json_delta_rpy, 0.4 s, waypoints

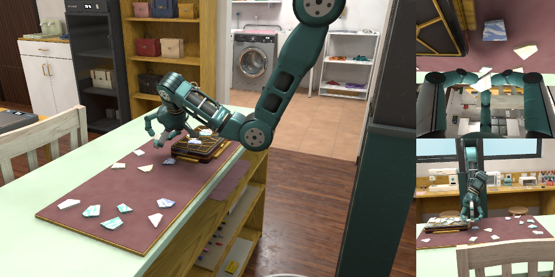R 543 -1 79, 59 1 -81, 37 88 28, 27, tips 0 -24 136, 17 10 136, -19 11 136. Base. Camera -40 799 506, 40 -83 -40, -90 -44 0

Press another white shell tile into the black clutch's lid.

{"arm": {"position": {"x": -10.3, "y": -43.1, "z": 26.5}, "rotation": {"roll": 32.2, "pitch": -8.6, "yaw": -37.2}, "grip": 0.08, "thumb": {"thumb_x": 0.0, "thumb_y": 2.8, "thumb_z": -1.2}, "index": {"index_x": -2.3, "index_y": -1.6, "index_z": -1.2}, "middle": {"middle_x": 3.0, "middle_y": -1.4, "middle_z": -1.9}}}
